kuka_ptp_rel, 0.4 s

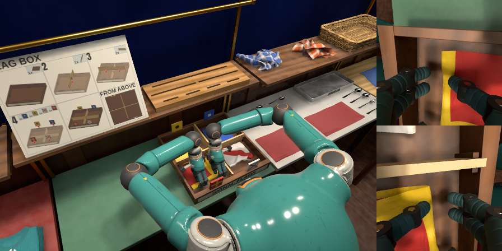R joints 89 40 -79 97 98 -84 -106, 380 -53 824, -32 1 -95, -95 1 32, 22, tips 0 -20 146, 12 19 147, -12 19 147. L joints 89 39 -79 96 97 -84 -106, 383 45 823, -31 -1 -95, 95 0 -31, 22, tips 0 20 146, 12 -19 147, -12 -19 147. Torso joints 452. Base. Camera -103 386 1795, 61 -34 -71, -48 -88 2

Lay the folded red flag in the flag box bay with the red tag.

R: PTP_REL {A1 0.35, A2 -0.65, A3 1.38, A4 -3.24, A5 4.64, A6 -3.27, A7 -2.49}
R: GRIP(22.2)
L: PTP_REL {A1 0.31, A2 -0.61, A3 1.40, A4 -3.23, A5 4.76, A6 -3.32, A7 -2.53}
L: GRIP(22.3)
